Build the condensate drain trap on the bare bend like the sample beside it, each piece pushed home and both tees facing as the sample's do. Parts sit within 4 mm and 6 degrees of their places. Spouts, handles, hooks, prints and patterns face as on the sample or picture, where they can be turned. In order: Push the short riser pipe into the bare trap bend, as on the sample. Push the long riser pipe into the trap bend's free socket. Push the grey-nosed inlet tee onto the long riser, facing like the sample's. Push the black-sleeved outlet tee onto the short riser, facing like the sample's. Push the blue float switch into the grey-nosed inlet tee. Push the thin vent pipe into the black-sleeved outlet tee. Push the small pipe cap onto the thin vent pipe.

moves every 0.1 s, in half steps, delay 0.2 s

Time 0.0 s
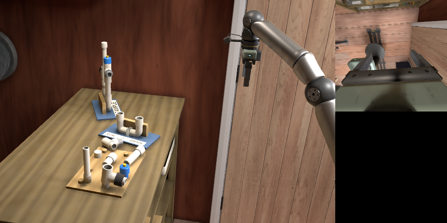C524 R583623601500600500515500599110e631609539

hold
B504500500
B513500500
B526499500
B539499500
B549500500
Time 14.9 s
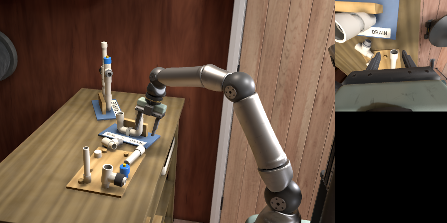C524 R486679588476596485592518466061e562605533

R496524479471506510500
R496522486481504508500
R496514492489502504500
R497508495
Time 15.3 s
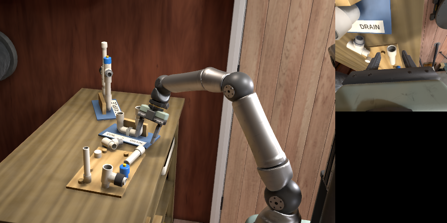C524 R485684584467589467589518459061e562607538

hold
hold
hold
R497510498
R493518492
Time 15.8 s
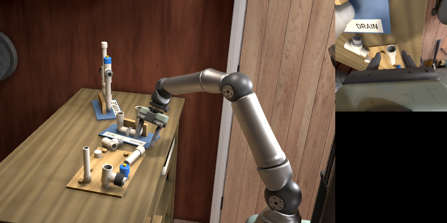C524 R485685583467588465589517458061e562607538

R489526488
R487530487
R489530488
R492524491
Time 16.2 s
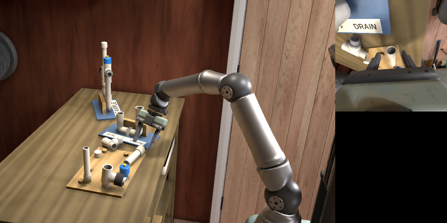C524 R483689581467588466589517458061e560608538

R494516495
R497508498500500500460
R498502499500500500460
R500502500500500500460
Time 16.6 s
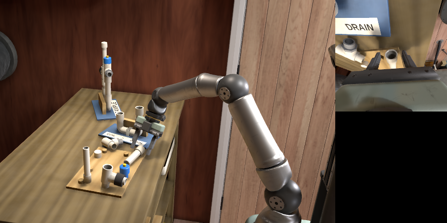C524 R481694579467588465589517458058e559609539

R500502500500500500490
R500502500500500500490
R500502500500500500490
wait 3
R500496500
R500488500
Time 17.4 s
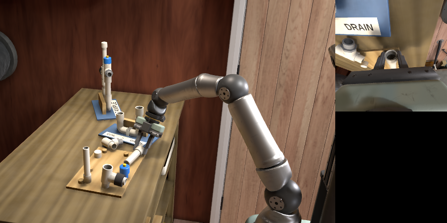C524 R481694579466588465589517458033e559609539

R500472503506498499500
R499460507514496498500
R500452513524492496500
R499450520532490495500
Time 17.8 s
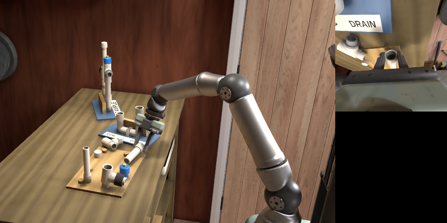C524 R481689580468590469590519460034e560607536

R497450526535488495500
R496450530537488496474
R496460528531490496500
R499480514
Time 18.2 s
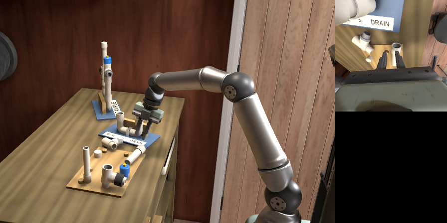C524 R481677586473596491593524474014e562604530

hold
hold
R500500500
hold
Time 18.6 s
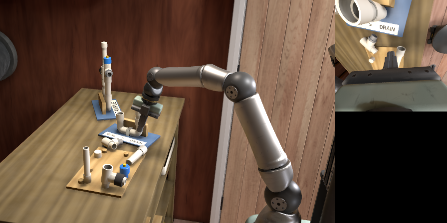C524 R481675587473596497594525478000e562604529

R500500500500500500540
R504504498494500501540
R511510496488502503540
R517518495479506504521
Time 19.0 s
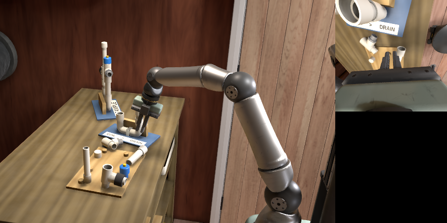C524 R481675587473596496594525477025e562604529

R521520493471506505500
R522522495465508508500
R521522493463508509500
R517526491464508507500
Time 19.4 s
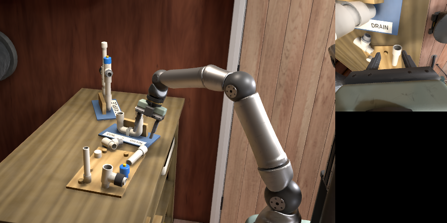C524 R485679586469592477592523467061e563605535

R510526490468506505500
R503518490476504504500
R498514493485504503500
R498508496493502502500
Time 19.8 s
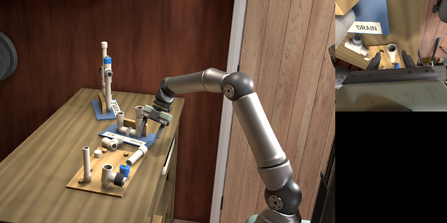C524 R488685584463583458589518458061e563608542

hold
hold
hold
R497508495
R493516489
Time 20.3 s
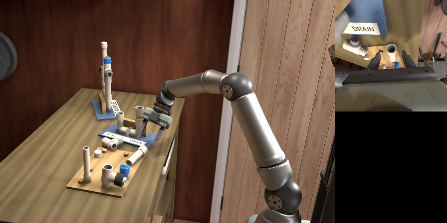C524 R487686584462581455588517457061e563609543

R488524486
R487530484
R487528484
R489520488
